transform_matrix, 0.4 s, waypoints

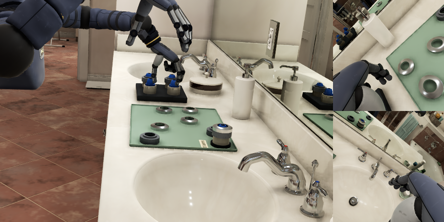R 390 -420 335, 0 0 -100, 98 -20 0, 96, tips 15 -12 123, 21 106 124, 4 106 125, -13 107 122, -28 104 102. L 550 206 100, 0 1 -100, -97 26 0, 65, tips 15 -7 125, 24 -87 126, 7 -86 126, -10 -40 66, -21 -39 60. Base. Camera 202 -1426 497, 20 93 -29, 98 -19 8
right matrix: 0.197 0.980 -0.004 0.390 0.980 -0.197 0.000 -0.420 -0.001 -0.004 -1.000 0.335; gripper: 0.096; thumb: 0.015 -0.012 0.123; index: 0.021 0.106 0.124; middle: 0.004 0.106 0.125; ring: -0.013 0.107 0.122; little: -0.028 0.104 0.102
left matrix: -0.261 -0.965 -0.002 0.550 -0.965 0.261 0.005 0.206 -0.004 0.003 -1.000 0.100; gripper: 0.065; thumb: 0.015 -0.007 0.125; index: 0.024 -0.087 0.126; middle: 0.007 -0.086 0.126; ring: -0.010 -0.040 0.066; little: -0.021 -0.039 0.060
base: 0.000 0.000 0.000

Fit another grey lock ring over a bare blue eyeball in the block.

right matrix: 0.197 0.980 -0.004 0.391 0.980 -0.197 0.001 -0.419 0.000 -0.004 -1.000 0.335
left matrix: -0.305 -0.952 -0.002 0.497 -0.952 0.305 0.002 0.049 -0.002 0.003 -1.000 0.079; middle: 0.007 -0.087 0.126
